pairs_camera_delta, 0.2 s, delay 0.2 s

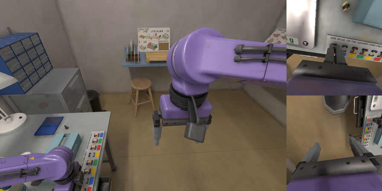R 85 107 345, 0 80 60, -100 4 -6, 94. L -263 370 535, 0 80 60, -5 -60 80, 9. Base. Camera 668, 0 -80 -60

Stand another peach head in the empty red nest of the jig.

L: position x=-1 y=+11 z=+9 grip=-2 | base forward=+0 left=+0 turn_left=+0.0
